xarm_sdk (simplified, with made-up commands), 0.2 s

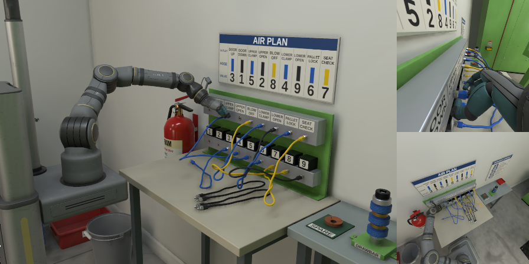R 629 -77 1056, 64 -15 -75, -22 -97 1, 15, tips 15 20 91, 14 58 92, 5 37 61. Base. Camera -356 -1190 1426, 58 76 -28, 80 -60 0
arm.set_servo_cartesian([629.2, -76.9, 1056.3, 179.4, -41.2, -12.6])
arm.set_gripper_position(154)
arm.move_thumb(14.6, 20.3, 91.2)
arm.move_index(14.0, 58.4, 91.6)
arm.move_middle(5.0, 36.5, 61.4)
base.move(0.0, 0.0, 0.0)

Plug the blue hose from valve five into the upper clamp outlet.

arm.set_servo_cartesian([611.8, -76.6, 1075.3, 179.4, -41.2, -12.3])
arm.set_gripper_position(147)
arm.move_thumb(14.3, 20.4, 90.6)
arm.move_index(13.9, 57.8, 91.5)
arm.move_middle(4.6, 36.8, 63.0)
base.move(-0.2, 0.1, 0.0)
